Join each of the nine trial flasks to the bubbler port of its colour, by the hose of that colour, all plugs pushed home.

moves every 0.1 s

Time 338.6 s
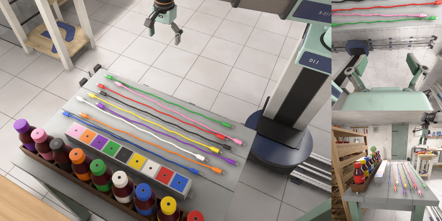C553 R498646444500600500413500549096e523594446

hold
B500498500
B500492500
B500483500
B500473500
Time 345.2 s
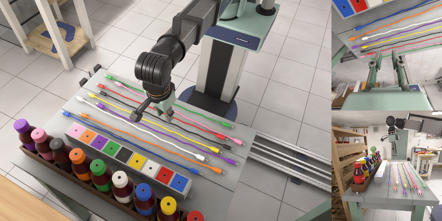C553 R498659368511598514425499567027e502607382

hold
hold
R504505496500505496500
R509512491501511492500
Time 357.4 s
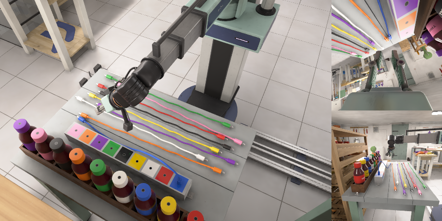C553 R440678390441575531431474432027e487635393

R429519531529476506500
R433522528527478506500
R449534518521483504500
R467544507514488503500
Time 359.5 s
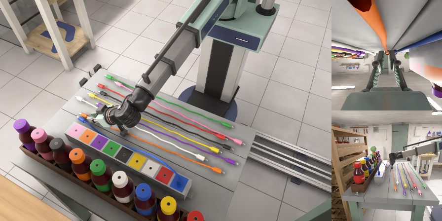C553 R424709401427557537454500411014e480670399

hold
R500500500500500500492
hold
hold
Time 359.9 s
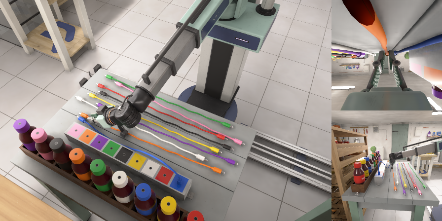C553 R424709401427557537454500411005e480670399

hold
hold
R502498503
R504496507500500500497
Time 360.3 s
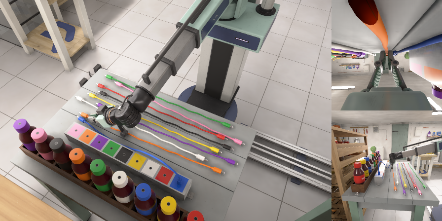C553 R425709401427557537454500411005e480670399

R506496511
R507497514
R507501514500500500506
R507503512500500500515
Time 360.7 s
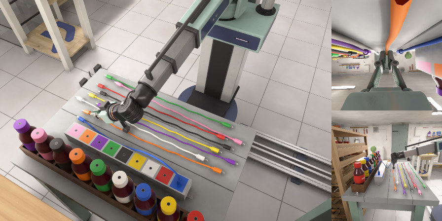C553 R427708406427557537454500411009e482669403

R505504508
hold
hold
R500499500
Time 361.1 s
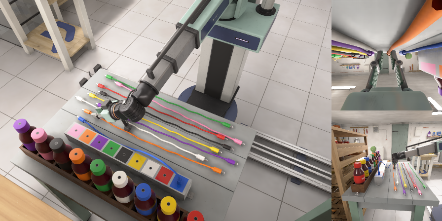C553 R428709407427557537455500411019e484669405

R500492500
R498484499500500500507
R492479496
R483478491500499500500
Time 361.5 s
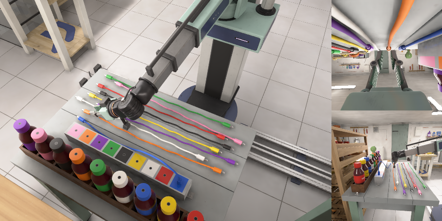C553 R426704407427557537454500411025e483666405

R474484486500498500500
R469490483
R470495483500498500500
R474497486
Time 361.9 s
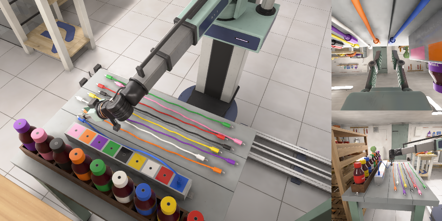C553 R417701401426558536456500410027e475662401

R483499491
hold
hold
hold
hold
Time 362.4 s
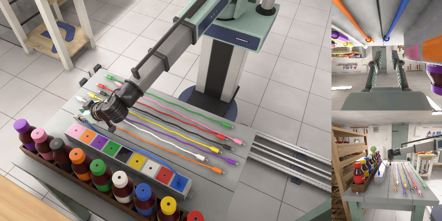C553 R414700400426557535457500410027e471662399

R501505500498500501500
R501510500496501502500
R500515500495502503500
R500517500495502503500
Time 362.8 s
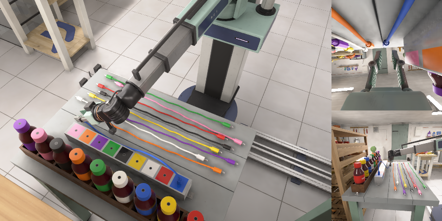C553 R414704400425557534456496410027e472665399

R500518500
R500516500
R500512500
hold
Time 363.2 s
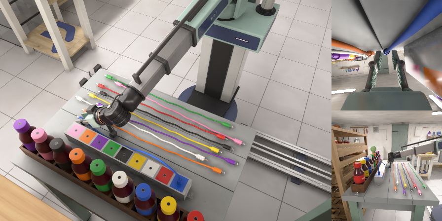C553 R414709400425557533455493411027e472669400

hold
R500500500500500500473
hold
hold
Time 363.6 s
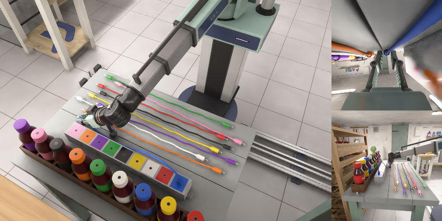C553 R414709400425557533455493411015e472670399

hold
hold
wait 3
R500492500
R501482500499500500500
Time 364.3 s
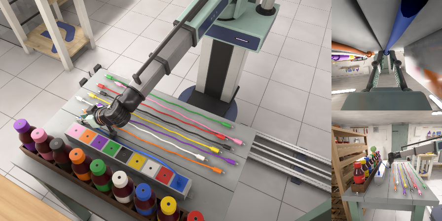C553 R414709400425557533455493411015e472670399

R505466499497502499500
R511454497494504497500
R522448489490507495500
R532448482486509492500
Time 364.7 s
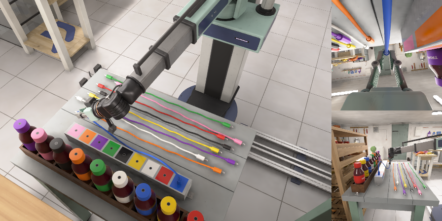C553 R417696399428561533452489413015e473656399

R543454475481512490500
R549460471477515488500
R553464468475516486500
R554465467474516485500
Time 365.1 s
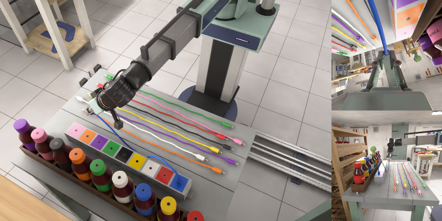C553 R432681390440576526437477426015e480637395

R554465466474517485500
R554465466474517485500
R554465466473517485500
R554465466473517485500
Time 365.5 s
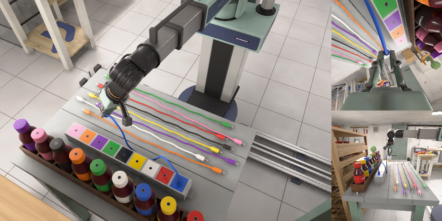C553 R450669379458590511421469447015e487620393

R555465466473517485500
R554465466473517485500
R553466463473517485500
R550468459473517485500
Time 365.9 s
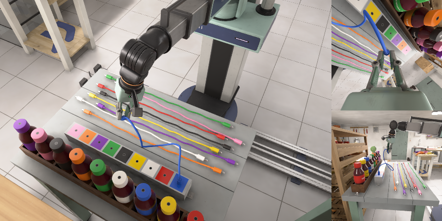C553 R467658367473596489408471473015e495607395

R544472451473517485500
R538477443473516485500
R529484436474516485500
R520490431475516486500
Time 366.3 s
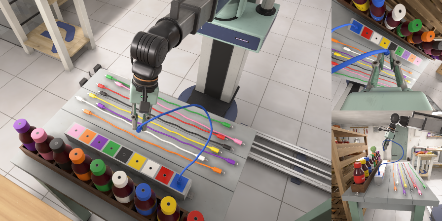C553 R481649350485592465402483498015e501602392

R513496428477514488500
R508501428480512490500
R504509433485509492500
R500516440490506495500
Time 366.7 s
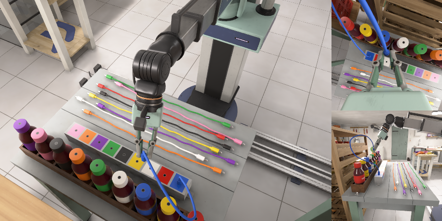C553 R485649327489584446401497515015e501605380

R497520454
R496519468497501499500
R498512483
hold
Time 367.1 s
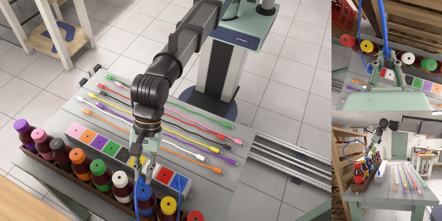C553 R484655314490581443402500518015e500611370

R500502498
hold
hold
hold
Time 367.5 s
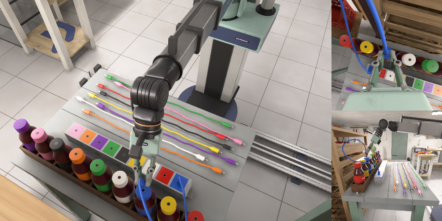C553 R484655314490581443402500518015e500612369

R500501500
R499505499501500499500
R498510498
R498515499
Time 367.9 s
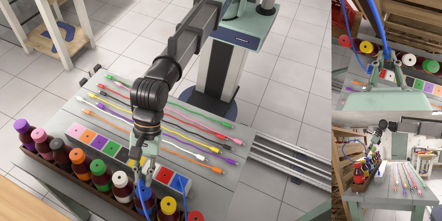C553 R484656314490582443402501518015e499613369

R499520499
R500522500
R500522500
R500521500
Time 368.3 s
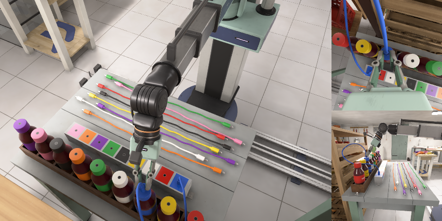C553 R483661314490581442402501518015e499617369

R500520499
R500514499
hold
R500514499
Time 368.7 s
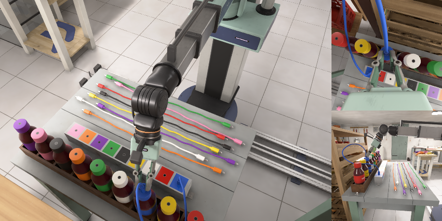C553 R483663314490580441402500518015e499619370

hold
R500515499
hold
hold
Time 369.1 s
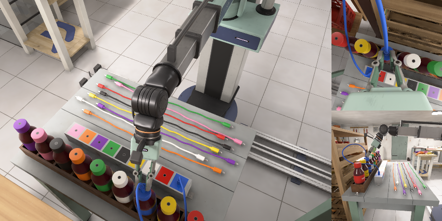C553 R483663314490580441402500518015e499619370

hold
R500510499
R500506499
R500503499
R500500499
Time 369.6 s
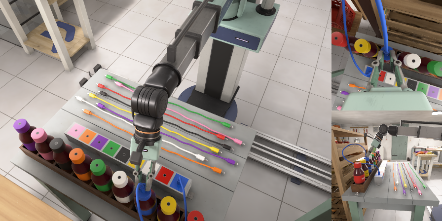C553 R483663314490581442402500518015e499619369

R500499499
hold
hold
hold
